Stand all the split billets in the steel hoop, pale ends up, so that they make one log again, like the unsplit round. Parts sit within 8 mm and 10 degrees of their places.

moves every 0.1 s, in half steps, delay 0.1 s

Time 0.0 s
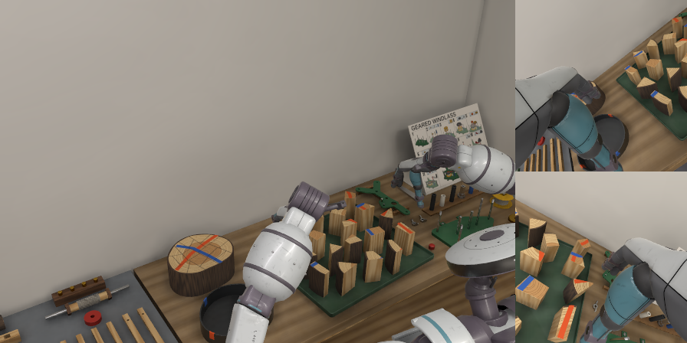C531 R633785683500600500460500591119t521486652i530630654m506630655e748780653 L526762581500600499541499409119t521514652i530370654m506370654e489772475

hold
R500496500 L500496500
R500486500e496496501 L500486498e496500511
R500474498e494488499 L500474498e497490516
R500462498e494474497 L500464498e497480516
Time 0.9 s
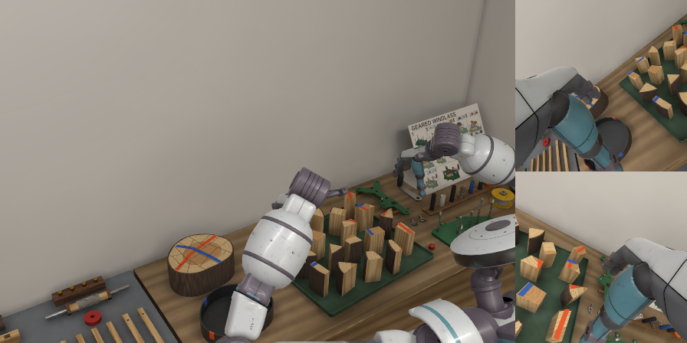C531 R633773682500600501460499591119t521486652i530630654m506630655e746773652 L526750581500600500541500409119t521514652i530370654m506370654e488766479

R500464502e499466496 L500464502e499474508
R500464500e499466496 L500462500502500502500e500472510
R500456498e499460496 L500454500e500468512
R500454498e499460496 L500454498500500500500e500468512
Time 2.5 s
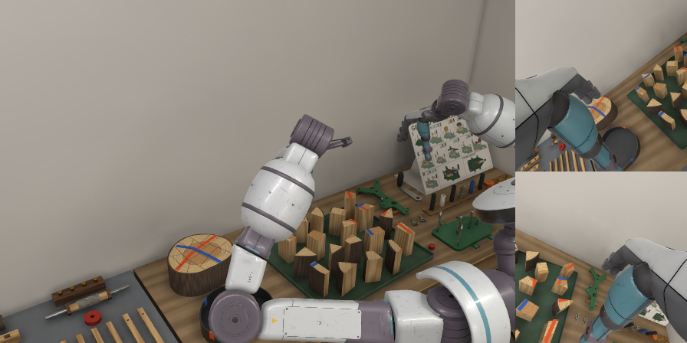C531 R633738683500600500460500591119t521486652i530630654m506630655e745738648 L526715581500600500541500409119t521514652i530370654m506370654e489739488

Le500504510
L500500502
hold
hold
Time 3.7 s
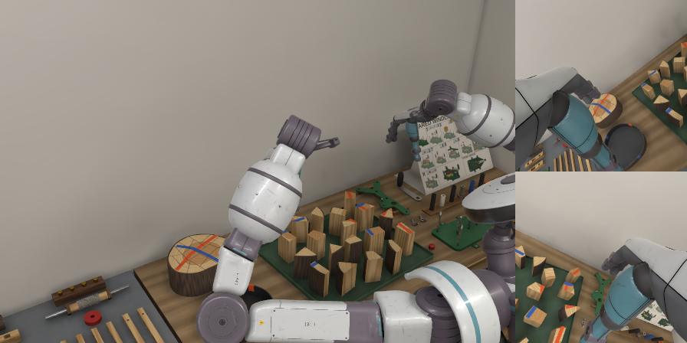C531 R622739681500600500458500591119t521486652i530630654m506630655e736737648 L517716578500600499542499409119t521514652i530370654m506370654e482739486

B510532509
R498500500 L498500500 B511535510
B512537511
B512538511
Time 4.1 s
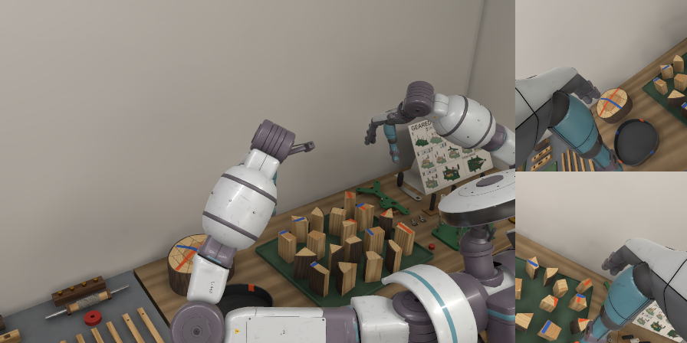C531 R602739678500600500456500590119t521486652i530630654m506630655e718737648 L500715572500600499545499411119t521514652i530370654m506370654e469739480

B512539511
B513539511
B513539511
B512537511
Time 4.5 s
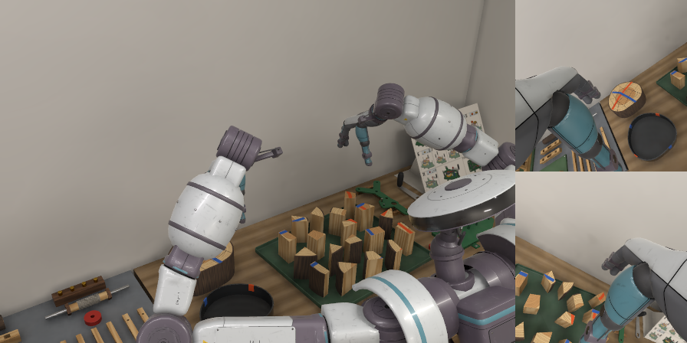C531 R579739674500600500453500588119t521486652i530630654m506630655e696737647 L480716565500600499548499412119t521514652i530370654m506370654e452739471

B511535510
B510533509
B509530509
B508527508
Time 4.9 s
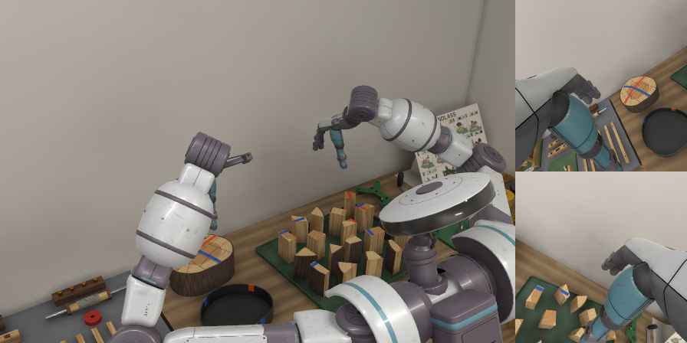C531 R559739670500600500450500587119t521486652i530630654m506630655e676737646 L463716558500600499550499414119t521514652i530370654m506370654e438739463

B507523507
B506518505
B505513504
B503509502
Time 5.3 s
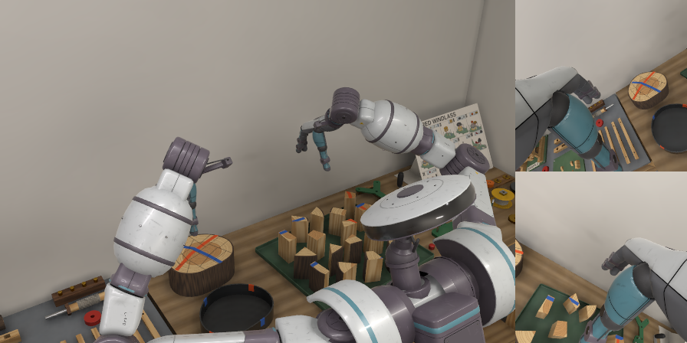C531 R546739666501600500449500586119t521486652i530630654m506630655e663737645 L452716552501600499552499414119t521514652i530370654m506370654e428739457

hold
hold
hold
hold
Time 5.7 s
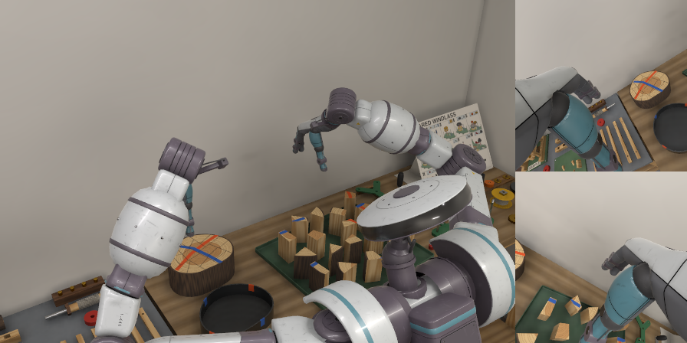C531 R544739666500600500448500586119t521486652i530630654m506630655e660737645 L451716552500600499552499415119t521514652i530370654m506370654e426739456

hold
hold
hold
hold
